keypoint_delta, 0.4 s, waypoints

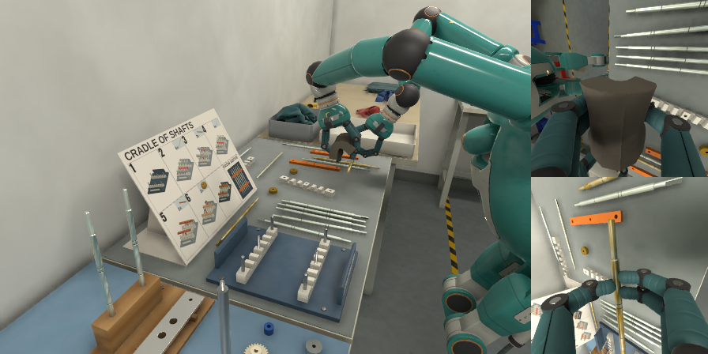R 311 434 1102, -52 84 15, 78 54 -31, 2, tips 0 -13 128, 12 6 130, -12 7 130. L 233 376 932, 37 92 -16, -85 40 35, 26, tips 0 23 146, 12 -20 147, -12 -19 147. Base. Camera 554, 0 43 90, 100 -1 0

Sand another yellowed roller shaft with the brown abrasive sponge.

R501499499487488502479486506t500516489i500485491m500485489 L524515559514494496488506506t500497499i500502499m500502500 B500500500
